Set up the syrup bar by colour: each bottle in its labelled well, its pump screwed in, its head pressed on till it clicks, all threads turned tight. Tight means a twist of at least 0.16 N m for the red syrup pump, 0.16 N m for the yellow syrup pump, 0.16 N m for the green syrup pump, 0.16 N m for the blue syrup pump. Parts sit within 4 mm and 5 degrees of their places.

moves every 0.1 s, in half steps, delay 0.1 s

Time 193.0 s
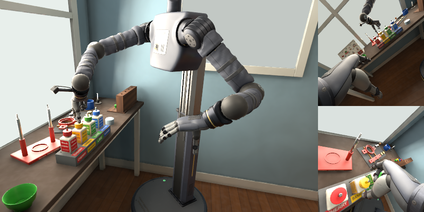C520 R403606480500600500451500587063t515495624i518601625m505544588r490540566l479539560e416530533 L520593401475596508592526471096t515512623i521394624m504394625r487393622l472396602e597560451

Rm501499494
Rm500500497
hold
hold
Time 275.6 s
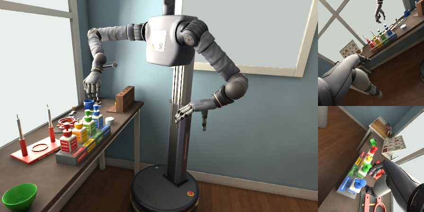C520 R413592523500600500475500403034t514522624i524571625m506571625r490541563l479539557e390512616 L537593444474596503596526488096t515512623i521394624m504394625r487393622l472396602e604560506

Rr500500502
Rr500500502l501499503
Rl500500501 B500500505
Rl500500501 B500500519
L502500500 B500500537
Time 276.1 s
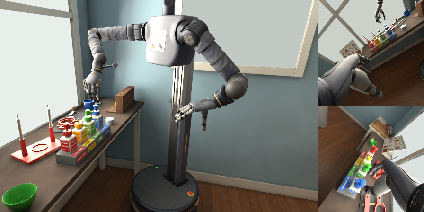C520 R414592522500600500476500403034t515522625i523571625m506571625r490540566l478539559e390512613 L538593444474597503596526489096t515512623i521394624m504394625r487393622l472396602e605560508

R502500498 B500500551
R503500495 L504502499 B500500556
B500500552
B500500539
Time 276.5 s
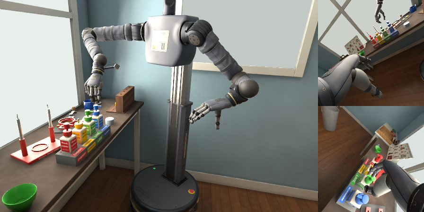C520 R423592506500600500491500400034t515522625i523571625m506571625r490540566l478539559e385512592 L557593448474597499596526503096t515512623i521394624m504394625r487393622l472396602e615560522

B500500520
R496500504
R496500504 L496498500
hold
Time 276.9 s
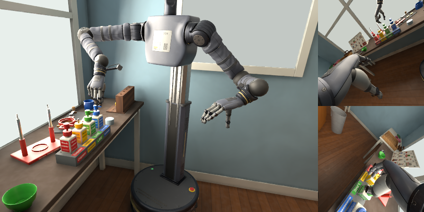C520 R426592501500600500496500400034t515522625i523571625m506571625r490540566l478539559e384512587 L564593450474596498596526508096t515512623i521394624m504394625r487393622l472396602e616560526

hold
hold
hold
hold
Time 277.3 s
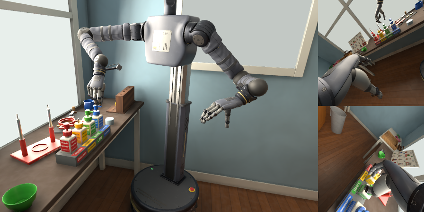C520 R426592501500600500496500400034t515522625i523571625m506571625r490540566l478539559e384512587 L564593450474596498596526508096t515512623i521394624m504394625r487393622l472396602e616560525

R490500510500512500500
R480500518500526500500
R469500533500544500500
R457498543500558500500
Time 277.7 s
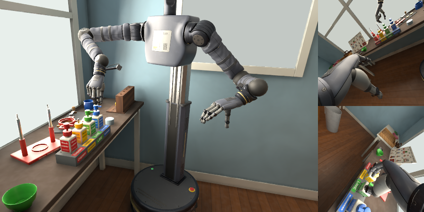C520 R423592504500600500483500401034t515522625i523571625m506571625r490540566l478539559e384514592 L564593450474596498596526508096t515512623i521394624m504394625r487393622l472396602e616560525

R447498553500566500500
R441500559500568500500
R444500561500568500500
R445502559500570502500
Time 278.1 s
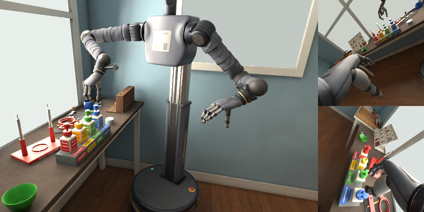C520 R412592516501600500438500421034t515522625i523571625m506571625r490540566l478539559e385517602 L564593450474596498596526508096t515512623i521394624m504394625r487393622l472396602e616560525

R449502557502570502500e500500516
R451502559502568500500
R453502559502568500500
R457504559502570500500
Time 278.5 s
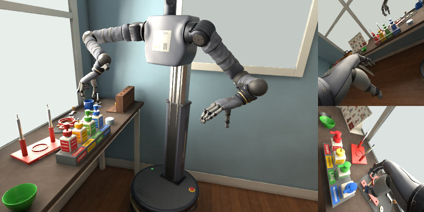C520 R401592529500600500407500463034t515522625i523571625m506571625r490540566l478539559e386517606 L564593450474596498596526508096t515512623i521394624m504394625r487393622l472396602e616560525

R459504557500570500500
R461504557500570500500
R467506557502568500500
R469506555502568500500
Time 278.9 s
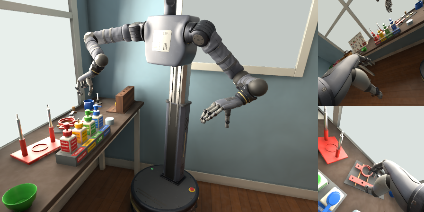C520 R392593542500600499401500514034t515522625i523571625m506571625r490540566l478539559e387518608 L564593450474596498596526508096t515512623i521394624m504394625r487393622l472396602e616560525

R471506555502568500500
R473506557500570500500
R477506557500570500500
R479508555502568500500
